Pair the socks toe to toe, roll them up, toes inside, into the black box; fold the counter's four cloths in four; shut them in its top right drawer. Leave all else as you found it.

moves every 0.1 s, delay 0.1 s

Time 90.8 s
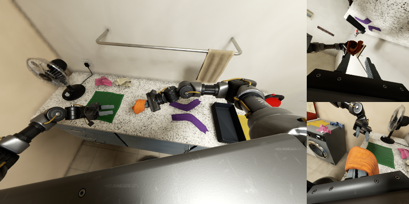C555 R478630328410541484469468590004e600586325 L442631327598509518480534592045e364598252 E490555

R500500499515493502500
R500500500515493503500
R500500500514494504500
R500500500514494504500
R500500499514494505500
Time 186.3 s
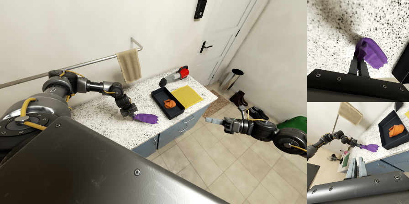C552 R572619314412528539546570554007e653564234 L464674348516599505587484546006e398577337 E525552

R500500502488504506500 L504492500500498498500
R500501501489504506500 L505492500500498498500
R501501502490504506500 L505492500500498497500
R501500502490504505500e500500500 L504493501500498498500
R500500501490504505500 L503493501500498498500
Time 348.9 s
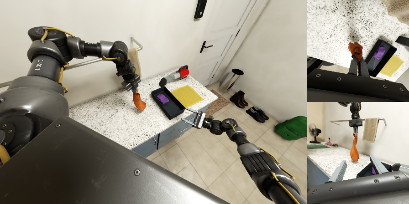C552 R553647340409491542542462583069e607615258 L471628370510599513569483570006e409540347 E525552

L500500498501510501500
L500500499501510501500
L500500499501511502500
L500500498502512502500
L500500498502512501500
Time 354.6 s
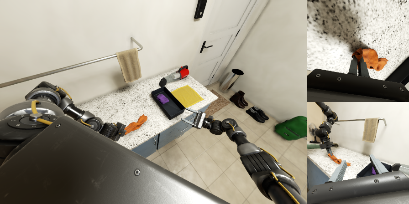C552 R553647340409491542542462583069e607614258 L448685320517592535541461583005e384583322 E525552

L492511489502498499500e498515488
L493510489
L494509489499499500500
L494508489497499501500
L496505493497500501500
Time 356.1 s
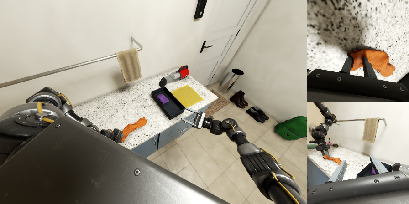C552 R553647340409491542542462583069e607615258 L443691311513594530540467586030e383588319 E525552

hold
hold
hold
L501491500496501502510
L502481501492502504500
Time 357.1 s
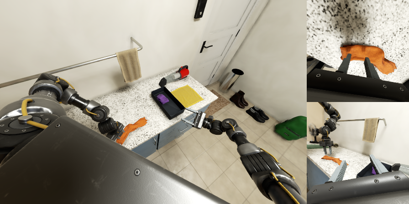C552 R553647340409491542542462583069e607615258 L445681316507599513550485585040e388577329 E525552

L514495536494511505500e528487524
L515494537494512505500
L516493537494512504500
L517495536495511504500
L518498535496511503500
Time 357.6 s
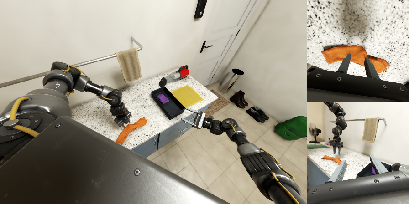C552 R553647340409491542542462583069e607615258 L453678337500600501569499573040e405570343 E525552

L517501533497510503500
L517502532498509502500
L516502529499509502500e529497511
L515502526499508502500
L514501524499507502500
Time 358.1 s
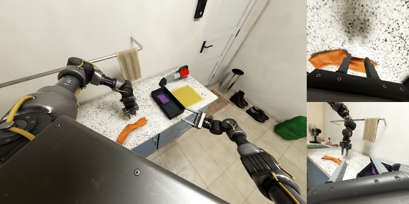C552 R553647340409491542542462583069e607615258 L461679352496600497579505561040e416569347 E525552

L511502520499506501500
L508501513499504501500
hold
hold
hold
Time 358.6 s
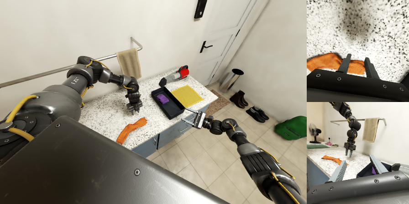C552 R553647340409491542542462583069e607615258 L465680359494600495583508555040e426569350 E525552

L499500500
hold
L502501499501500500508
L506502497
L510502495500501499500
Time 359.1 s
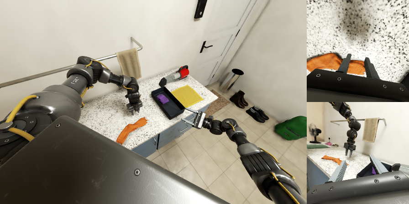C552 R553647340409491542542462583069e607615258 L466680359494600496583507555040e426569350 E525552

L512503493
L513503493
L514504493501501500500
L515504493
L516504492
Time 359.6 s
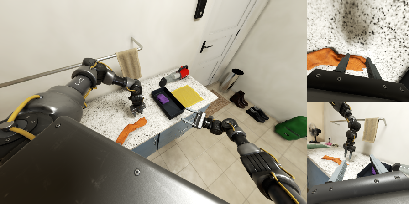C552 R553647340409491542542462583069e607615258 L473682355494600497584506553048e431572350 E525552

L516504492500501499500
L517505491
L516505491501501499500
L516504491
L514506493
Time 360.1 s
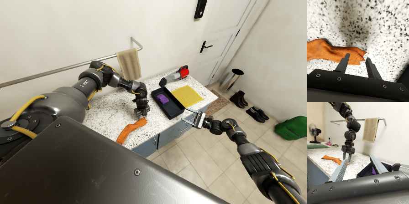C552 R553647340409491542542462583069e607615258 L481684351496600498585505552048e436575350 E525552

L509510496e512505499
L504512498500501500500
L501513499
L500513499
L499512500
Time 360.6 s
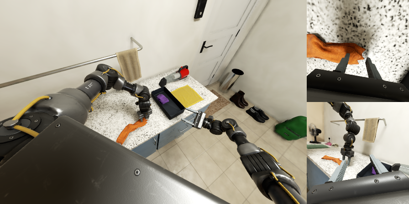C552 R553647340409491542542462583069e607615258 L484690350496600497586505552048e442579350 E525552

L500509500
L500505499
L500501500
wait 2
L499500499500500500492
L497501498
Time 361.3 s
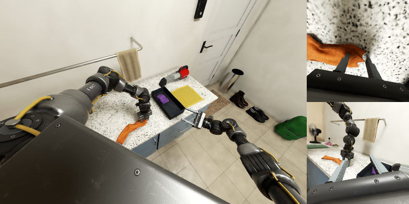C552 R553647340409491542542462583069e607615258 L484693350496600498586505551048e443581349 E525552

L496501498
L496501498500500499492
L496501498
L496501497500500500492
L495501497501500500500
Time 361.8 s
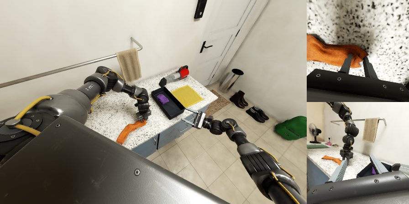C552 R553647340409491542542462583069e607615259 L482693348496600497586505551027e441581349 E525552

L496501498501500499492
L496501498
L497500498500500498492
hold
L499501500501499499496
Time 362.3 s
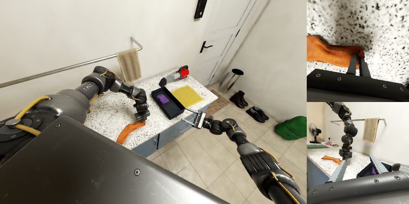C552 R553647340409491542542462583069e607615259 L480693347498600498586503552010e438581349 E525552

hold
L500501500500500500497
hold
hold
hold
L499497499502500496500
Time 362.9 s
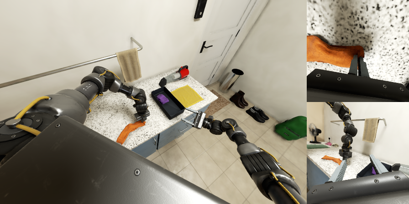C552 R553647340409491542542462583069e607615259 L480693347498600499585502552005e437581349 E525552

L499493499505500492500
L498490499506500490500
L498489499506500489500
L497491498507500488500
L497493497507500487500
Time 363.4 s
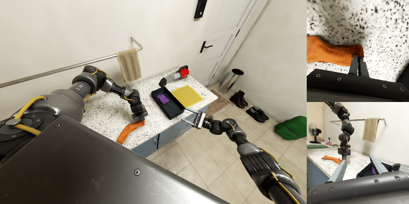C552 R553647340409491541542462583069e607615258 L480689347511599506585487551005e425579347 E525552

L496493497508500486500
L495493497508500486500
L494495496509500485500
L494496496509500484500e464507478
L494499496509500484500
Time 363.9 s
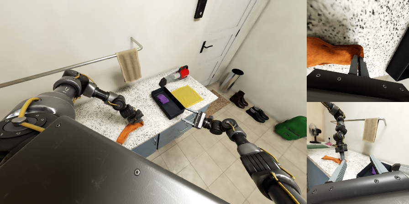C552 R553647340409491541542462583069e607615258 L478686345534592520579461548005e405581339 E525552

L495502497509500485500
L495504497509500486500
L495504498509500486500
L496505498508500487500
L497505498507500489500
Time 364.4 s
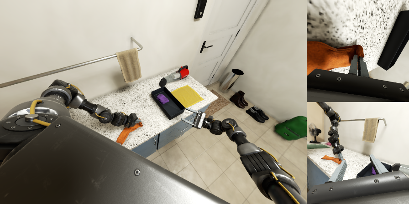C552 R553647340409491542542462583069e607615258 L475687344556576534565435539004e393587328 E525552

L498506498506500490500
L498507498505500491500
L499505498504500494500
hold
hold
